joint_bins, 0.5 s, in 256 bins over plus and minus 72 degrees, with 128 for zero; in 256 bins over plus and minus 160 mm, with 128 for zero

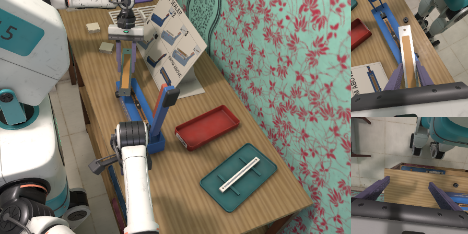R joints 118 54 -84 129 -59 100 -101, 298 -195 206, 0 0 -100, 0 100 0, 128. L joints 120 67 -117 87 -57 91 -91, 435 358 135, -12 -36 -92, -95 32 0, 41. Torso joints 301. Base. Camera 183 -594 1028, 30 57 -76, 93 -36 10

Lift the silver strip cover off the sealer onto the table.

128 128 128 128 128 128 128 255 119 123 129 88 121 150 69 63 128 128 128 128
